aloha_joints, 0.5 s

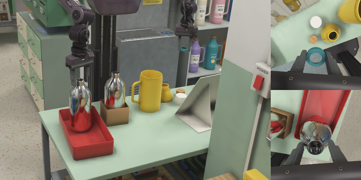R joints 105 45 -128 72 -67 18 100, 563 -374 242, -1 0 -100, 30 -95 0, 56. L joints 115 48 -123 111 -71 10 124, 449 225 287, 0 0 -100, -45 -89 0, 42. Torso joints 858. Base. Camera 1995 -845 924, -80 42 -43, 44 90 5
[2.000, 0.836, -2.139, 1.945, -1.243, 0.174, 2.161, 0.38, 1.828, 0.783, -2.228, 1.253, -1.172, 0.318, 1.738, 0.51, 0.858, 0.000, 0.000, 0.000]

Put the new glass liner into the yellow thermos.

[2.000, 0.836, -2.139, 1.944, -1.243, 0.175, 2.160, 0.27, 1.886, 0.752, -2.166, 1.400, -1.236, 0.291, 1.820, 0.51, 0.858, 0.000, 0.000, 0.000]
